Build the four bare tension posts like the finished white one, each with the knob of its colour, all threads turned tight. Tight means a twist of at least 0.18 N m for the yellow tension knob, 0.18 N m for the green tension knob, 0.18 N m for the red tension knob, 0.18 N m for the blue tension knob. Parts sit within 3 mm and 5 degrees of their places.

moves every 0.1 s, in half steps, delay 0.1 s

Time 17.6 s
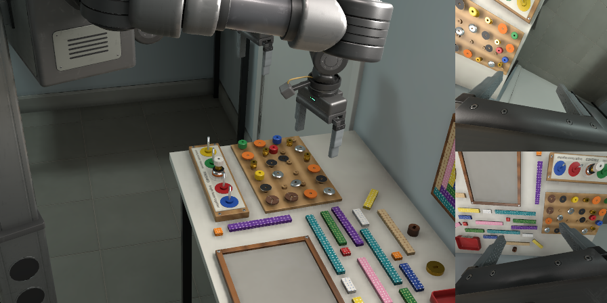C534 R555692542500600500447500585110e554600487 L523698647500600500447500585110e452654617

hold
B500500504
B500500515
B500500530
R498500504 L496500504 B500500544
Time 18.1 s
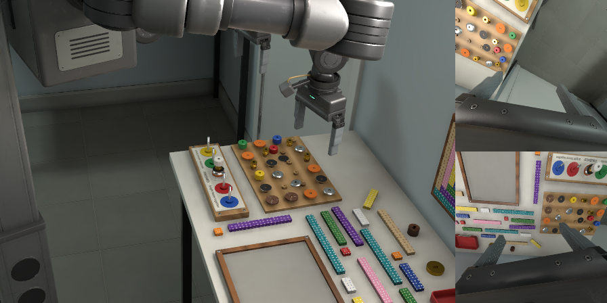C534 R554692548500600500444500583110e556600493 L518698651500600500444500583110e448654619

B500500556
R498498506 L496502506 B500500565
R498498504 B500500572
B500500575
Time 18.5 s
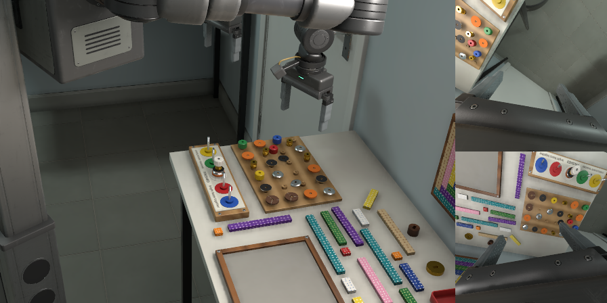C534 R549692571500600500432500573110e559600512 L497698667500600500431500573110e436654623

L498498500 B500500573
B500500570
B500500563
B500500554
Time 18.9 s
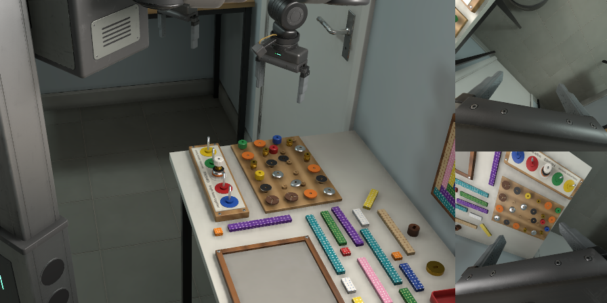C534 R536692599500600500418500557110e559600544 L465698682500600500418500557110e415654626

L502500498 B500500541
R502500496 B500500528
L504498496 B500500513
R504500494 L506498496
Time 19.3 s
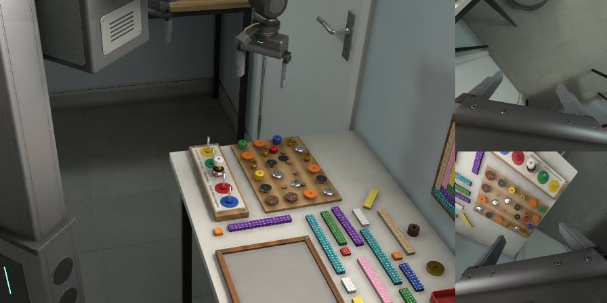C534 R527692613500600500412500547110e555600564 L447698687500600500412500547110e402654625

hold
hold
hold
R498500502
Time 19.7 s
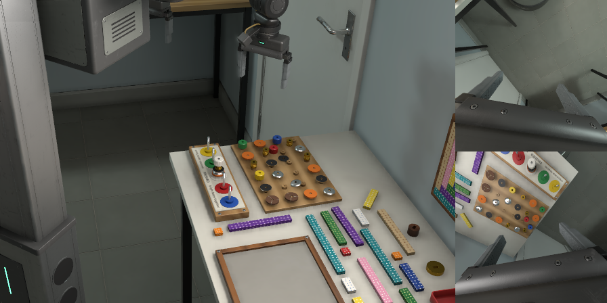C534 R528692612500600500412500547110e555600564 L448698687500600500412500547110e402654625

hold
hold
hold
R500502500 L500502500
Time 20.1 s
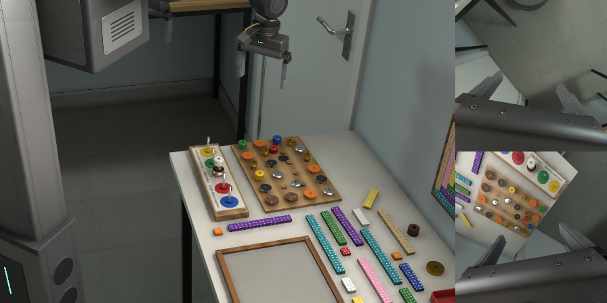C534 R528692612500600500412500547110e555600564 L448698687500600500412500547110e402654625

R500514500e500514500 L500514500e500514500
R498532500e500532500 L498532500e500532500
R500548500e500546500 L498548500e500546500
R500552500e500552500 L500554500e500548500
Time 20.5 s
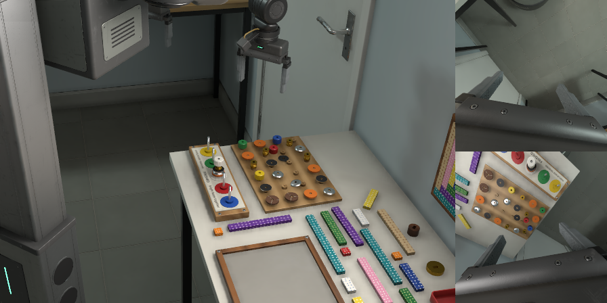C534 R528696612500600500412500547110e555603564 L447703687500600500412500547110e401657625

R500552500e500550500 L502552500e500546500
R500544500e500544500 L500544500e500546500
R500528500e502532500 L500528500e500540500
hold
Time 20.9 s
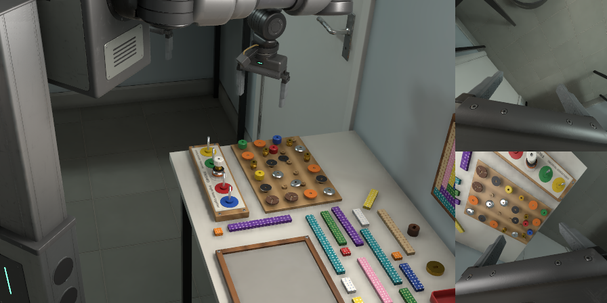C534 R528706612500600500412500547110e555613564 L448713687500600500412500547110e401667625

hold
hold
hold
hold
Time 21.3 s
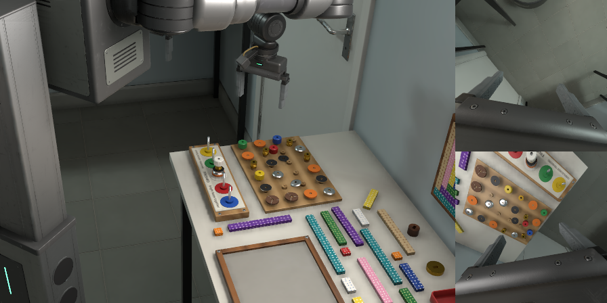C534 R528707612500600500412500547110e555615564 L448713687500600500412500547110e402669625

R510502502500456500460
R520504505500412500460
R526504505500390500460
R526502505500388500460e502480500
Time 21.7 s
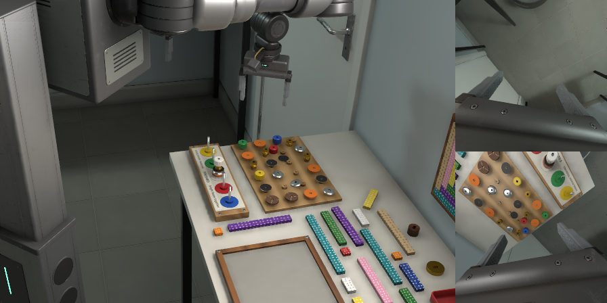C534 R530707613500600500401500511096e555614564 L448713687500600500412500547110e402669625

R524502505500388500460e500474506
R524504505500388500468e498474508
R524504505500386500500
R526502505500388500500
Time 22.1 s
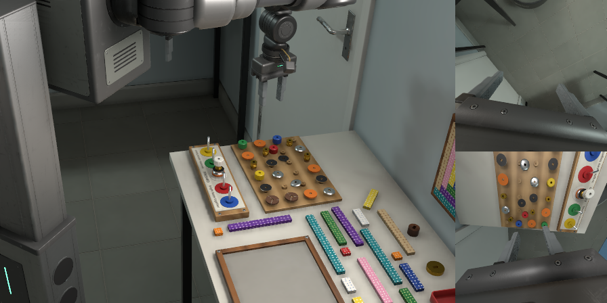C534 R536708614500600500422500437043e555609565 L448713687500600500412500547110e402669625

R526504503500386500500
R526502505502388500500
R524502505502388500500e498478510
R524504505500388500500e491476512
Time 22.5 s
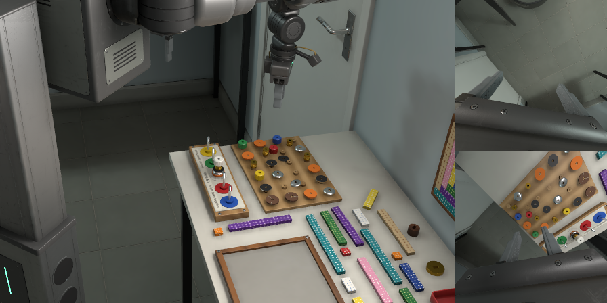C534 R541709615500600500490500401043e555606566 L448713687500600500412500547110e402669625

R526502505500388500500e496486510
R526502505500388500500e498496504
R526504505500388500500e500508498
R524504503500396500500e502506498 L500500498e500500500
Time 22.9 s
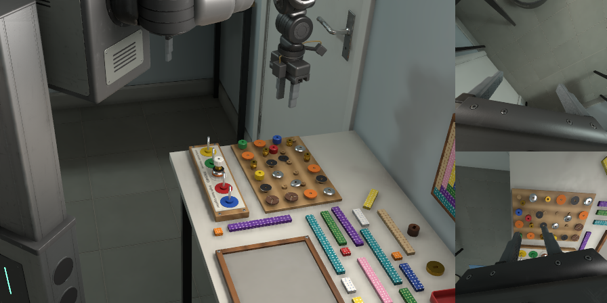C534 R546709616500600500563500422043e554603568 L448713687500600500412500547110e402669625

R514502503500434500500e500506496
Re498498498
R498502500500496500500
hold
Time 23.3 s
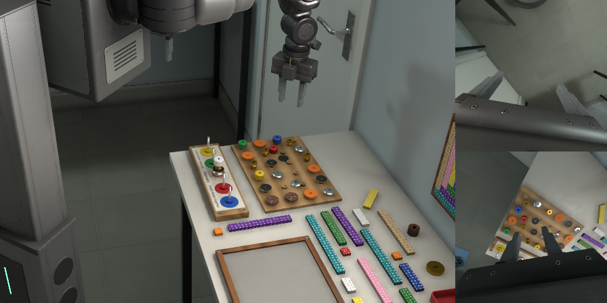C534 R548710617500600500588500452043e554604567 L448713687500600500412500547110e402669625

R500500498
R496508502502500500497
R486524505
R472546509500500500500
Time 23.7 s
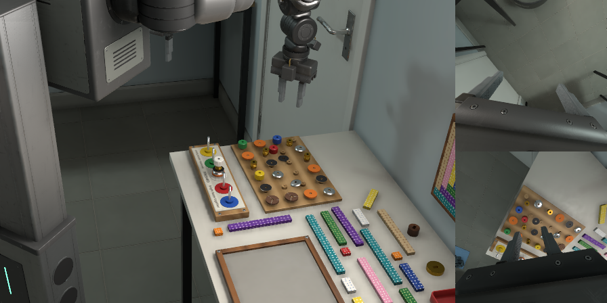C534 R548711617500600500588500452040e554604567 L448713687500600500412500547110e401668625

R461564514
R451576518
R449582520
R453578518
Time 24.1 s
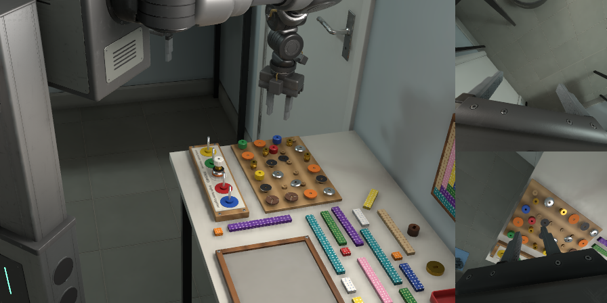C534 R540724620500600500588500452040e549613572 L448713687500600500412500547110e401668625

R459570516
R465556512
R474542509
R486524505
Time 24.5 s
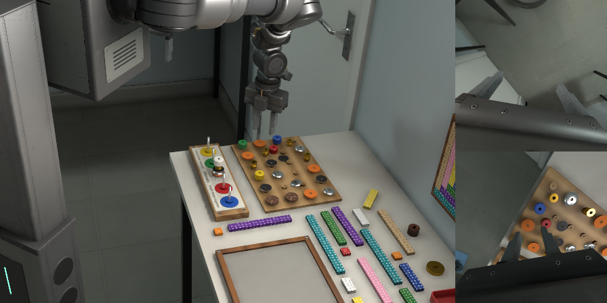C534 R532737623500600500588500452040e540625578 L448713687500600500412500547110e401668625

R494512502
hold
hold
R500498500
hold
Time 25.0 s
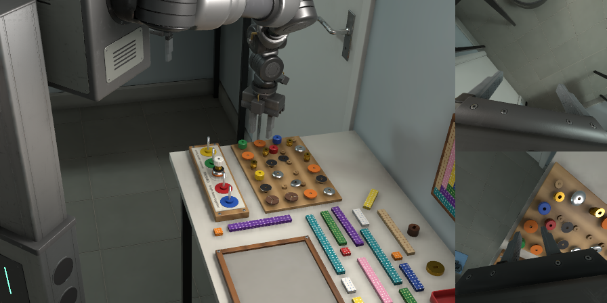C534 R530740623500600500588500452040e538628579 L448713687500600500412500547110e401668625

hold
R500512500
R498526500
R498536500
R500536500
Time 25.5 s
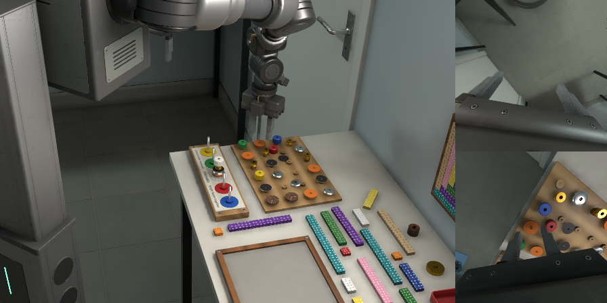C534 R530742624500600500588500452040e537630579 L448713687500600500412500547110e401668625

R500530500
R498522498
R500510500
R500504500
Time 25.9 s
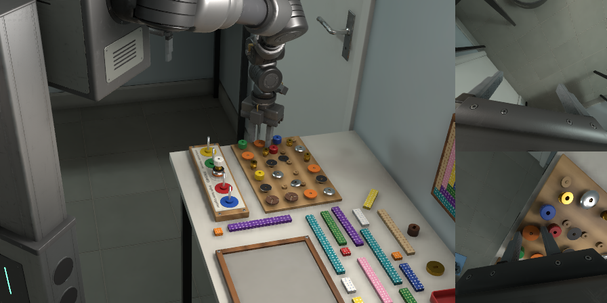C534 R530748624500600500588500452040e533635580 L448713687500600500412500547110e401668625

hold
hold
R500500500500500500460
hold
hold
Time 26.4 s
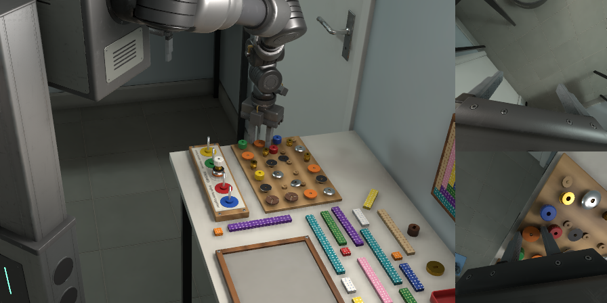C534 R530749624500600500588500452040e533635580 L448713687500600500412500547110e401668625

hold
hold
hold
R498488500
R500470500
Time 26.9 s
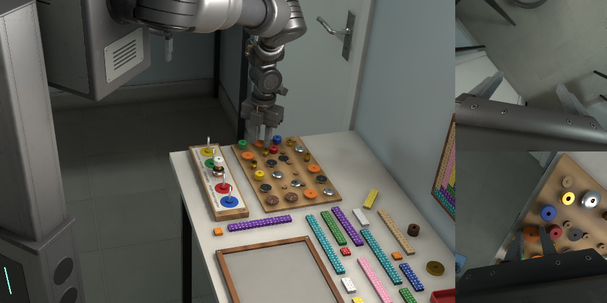C534 R530749624500600500588500452032e533635580 L448713687500600500412500547110e401668625

R498456490
R493452474
R483458447502500502500e556456467
R476466421502500504500
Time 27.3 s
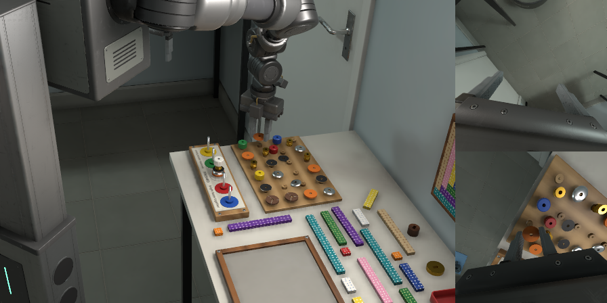C534 R529741620500600500588500452032e539629578 L448713687500600500412500547110e401668625

R471474402502500506500
R469478398502500506500
R467478398502500506500
R467478398502500506500
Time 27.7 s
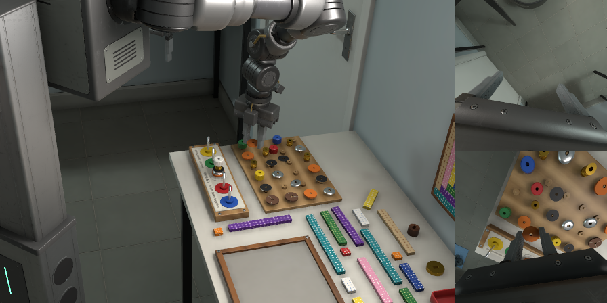C534 R524735601497600503588504452032e551623566 L448713687500600500412500547110e401668625

R467480398502500506500
R465484396502500506500e538510422
R465492396502500504500
R467500396502500504500
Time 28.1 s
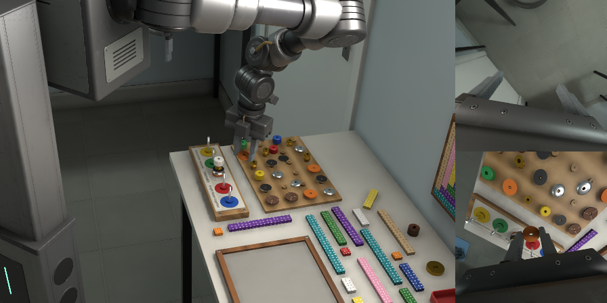C534 R517731580493600504587508452032e560623551 L448713687500600500412500547110e401668625

R469506400502500504500
R472508411502500506500
R476508427e511526432
R483506447e505524446
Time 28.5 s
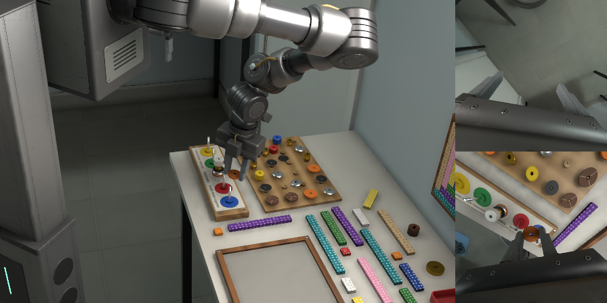C534 R511732561490599506587511452032e564627537 L448713687500600500412500547110e401668625

R490504467
hold
hold
hold
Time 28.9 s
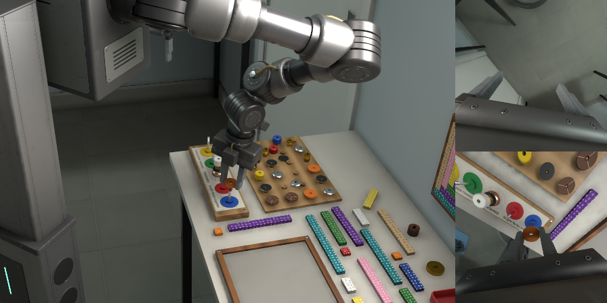C534 R509733555490599506587512452032e565630529 L448713687500600500412500547110e401668625

hold
hold
R498504500
R498508500
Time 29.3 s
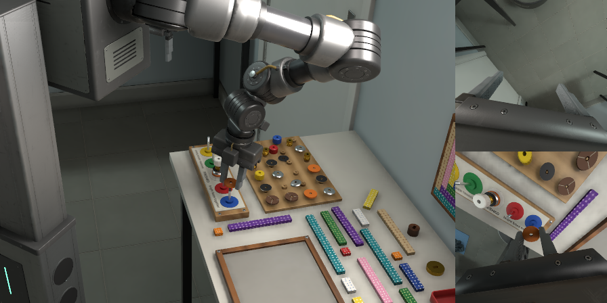C534 R509733556490599505587512452032e565630529 L448713687500600500412500547110e401668625

R498512500
R500512500
R500512500
R500512498
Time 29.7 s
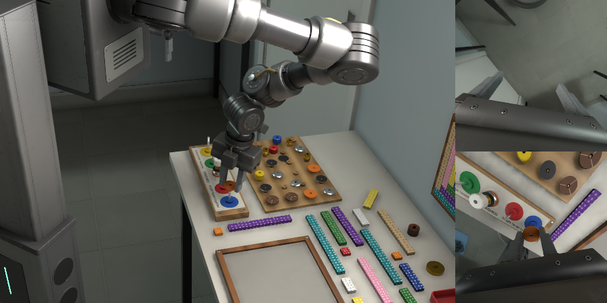C534 R509736556490599505587512452032e564631530 L448713687500600500412500547110e401668625

R502512498
R502512498
R502512500
R502512498498500498500
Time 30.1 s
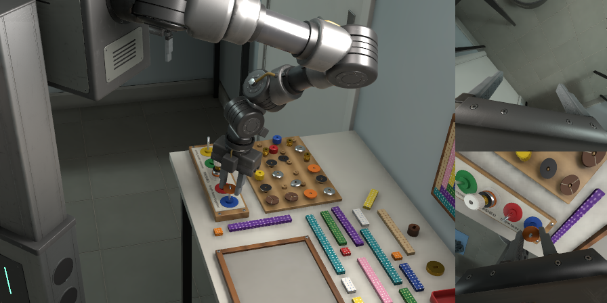C534 R509738555489599506587512452032e564633529 L448713687500600500412500547110e401668625

R500512500496500494500
R500512500494500490500
R500512500494500490500
R500512500494500492500
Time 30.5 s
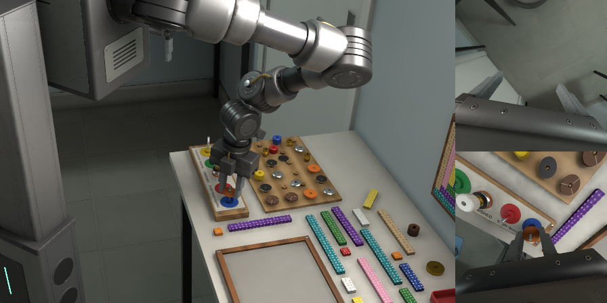C534 R509740555494600503588506452032e562635533 L448713687500600500412500547110e401668625

R500512500496500492500
R500512500496500492500
R500512500
R500512500
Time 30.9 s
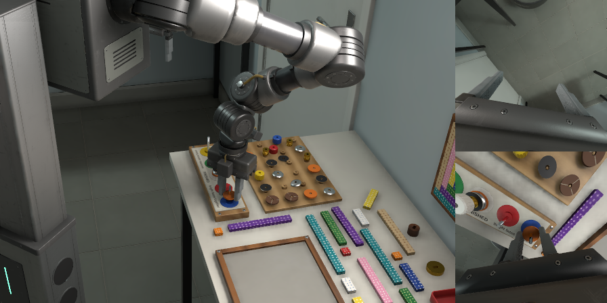C534 R509743556500600500588500452032e560638538 L448713687500600500412500547110e401668625

R500510500
R498510500
R500508500
R500504500
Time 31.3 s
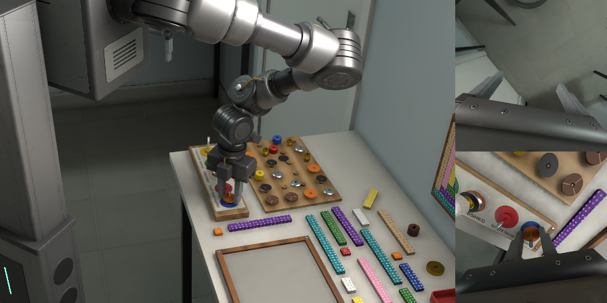C534 R509745555500600500588500452032e559639539 L448713687500600500412500547110e401668625

hold
hold
R500500500500500500510
R500500500500500500508
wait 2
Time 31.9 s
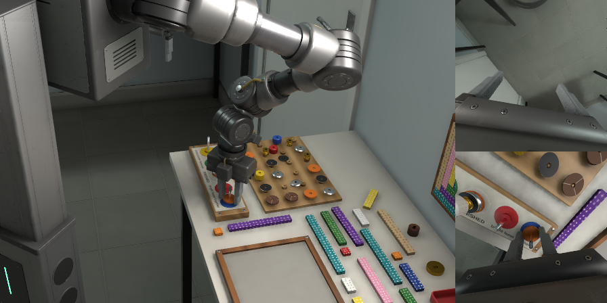C534 R509745556500600500588500452036e559640539 L448713687500600500412500547110e401668625

R498492500
R498470500
R500446500
R502430504500498500500e515454515
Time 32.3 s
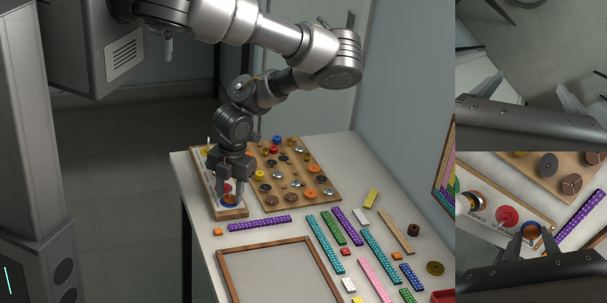C534 R509743555500600500588500452040e559638539 L448713687500600500412500547110e401668625

R509432512e515450517
R528452535500494500500e513452515
R547476558500492500500
R562496575500490500500
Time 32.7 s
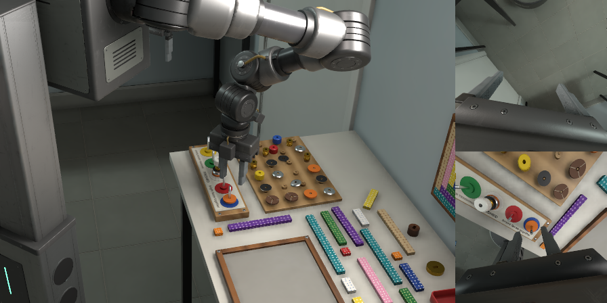C534 R511730559500600500589500454040e562629541 L448713687500600500412500547110e401668625

R568504585500490500500
R572510590500490500500
R568514589500490500500e490486536
R570516590500490500500
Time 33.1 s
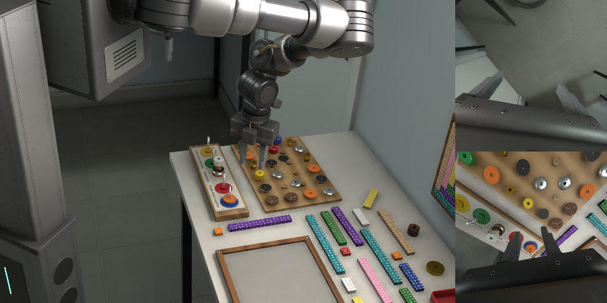C534 R524731575500600500592500460040e563624544 L448713687500600500412500547110e401668625

R570518590500488498500
R570518588500490498500
R570518590500490500500
R570518588502490500500
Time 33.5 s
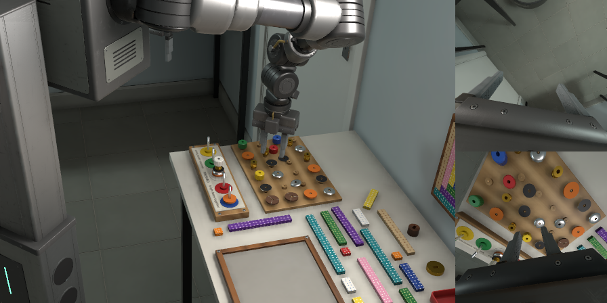C534 R538734593500600500594500467040e559623553 L448713687500600500412500547110e401668625

R570518588502490498500
R564516579500490498500
R556514573500492498500
R543512556500494498500
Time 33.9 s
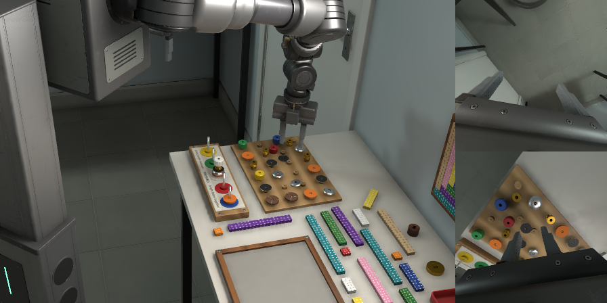C534 R552738610499600500597500474040e551627565 L448713687500600500412500547110e401668625

R530508538
R515504517
R506502504502500500500
hold
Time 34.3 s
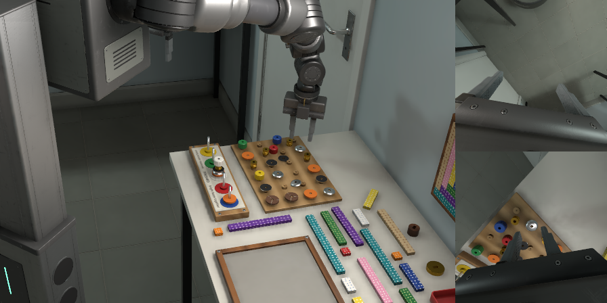C534 R559740619500600500597500477040e542631573 L448713687500600500412500547110e401668625

hold
R500512498
R500524498
R500534500
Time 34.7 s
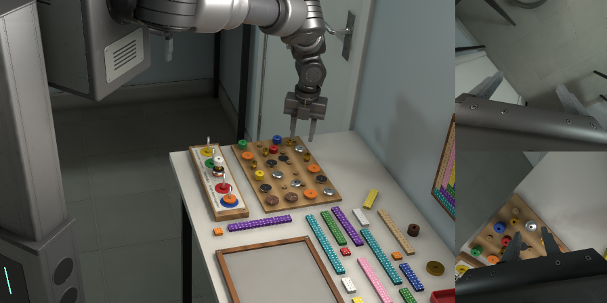C534 R559740619500600500597500477040e542632573 L448713687500600500412500547110e401668625

R500536502
R500532500
R500522498
hold
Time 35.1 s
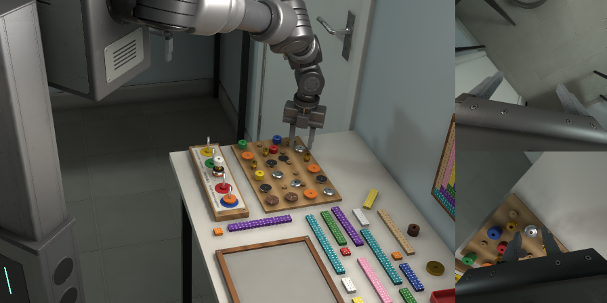C534 R559747619500600500597500477040e536638575 L448713687500600500412500547110e401668625

R500502500
hold
R500500500
hold
R500500500500500500460
hold
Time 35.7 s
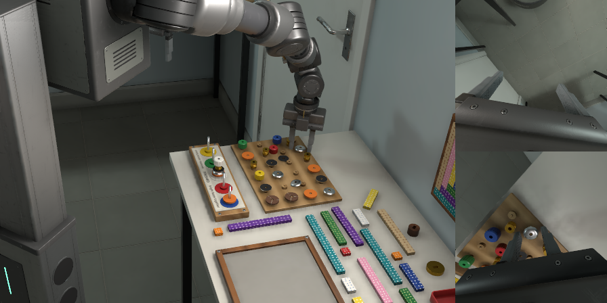C534 R559749619500600500597500477040e535640575 L448713687500600500412500547110e401668625

hold
hold
R500488500
R500468498
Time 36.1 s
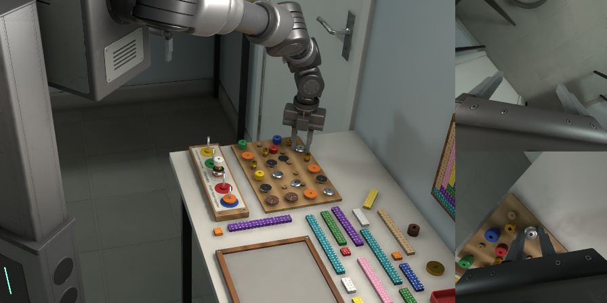C534 R559749619500600500597500477029e535640575 L448713687500600500412500547110e401668625

R493454488
R476454469
R457464444500500502500
R440472423500500504500e570458429
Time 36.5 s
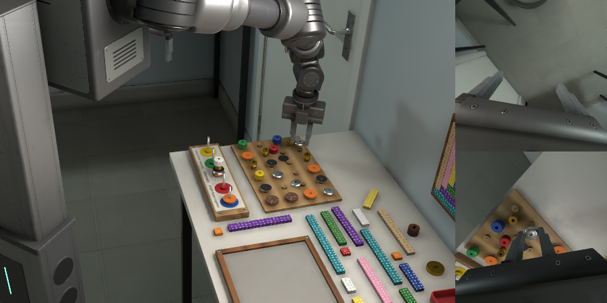C534 R557741616500600500597500477029e545631570 L448713687500600500412500547110e401668625

R428478410500500506500e560468429
R425480406500500506500e550478428
R425482406500500506500e542484430
R423484406500500506500e533492436
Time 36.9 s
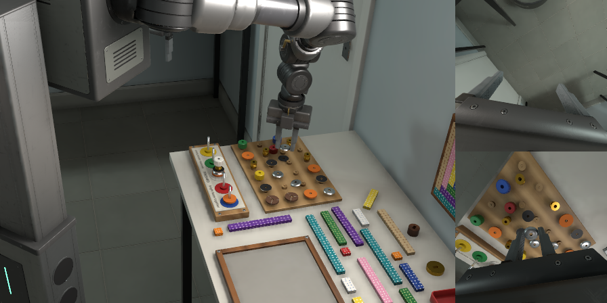C534 R544736600498600501597502477029e557624556 L448713687500600500412500547110e401668625

R425484406500500506500e527496441
R425484406500500506500e523500445
R425486404500500506500e519504447
R425490406500500506500e514508453
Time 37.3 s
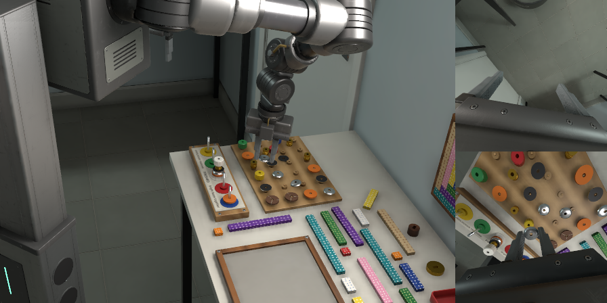C534 R529733581495600502597506476029e563623544 L448713687500600500412500547110e401668625

R426496408502500506500e508514458
R432504415502500506500
R445506431
R460506450
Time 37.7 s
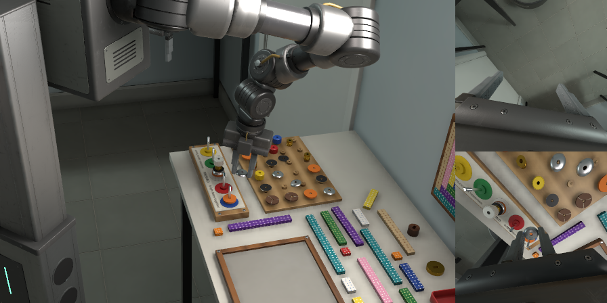C534 R514732562491600503597510476029e565626535 L448713687500600500412500547110e401668625

R477504471
R491502490
hold
R498500500
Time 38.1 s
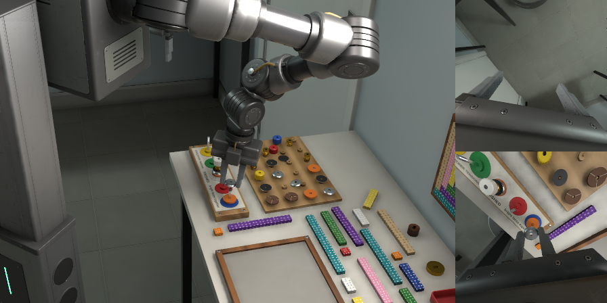C534 R509733555490599503597510476029e565629532 L448713687500600500412500547110e401668625

hold
hold
R500504500
R502508500
R502512500
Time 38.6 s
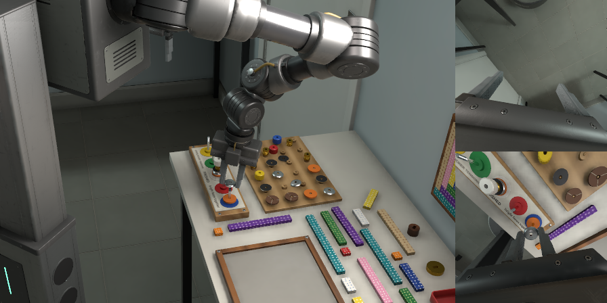C534 R509733555490599503597510476029e565630532 L448713687500600500412500547110e401668625

R500512500
R500512500
R502510500
R502510500
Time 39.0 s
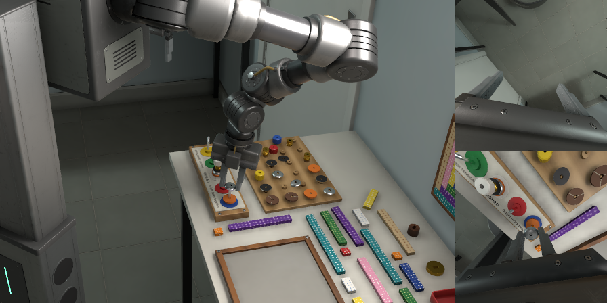C534 R509736555490599503597510476029e564631532 L448713687500600500412500547110e401668625

R502512500
R502514500
R502514500500500498500
R502512500498500494500
